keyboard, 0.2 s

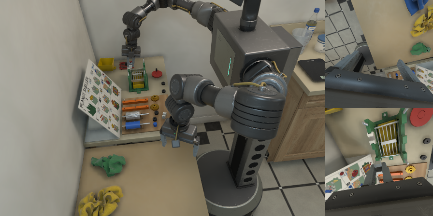R -247 878 1289, -18 98 -2, 98 18 9, 18. L 22 745 545, -1 100 0, -92 -1 40, 110. Base. Camera 1059, -4 70 71, 100 6 0

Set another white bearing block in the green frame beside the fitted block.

R> a9 f24 w10 j1 x18
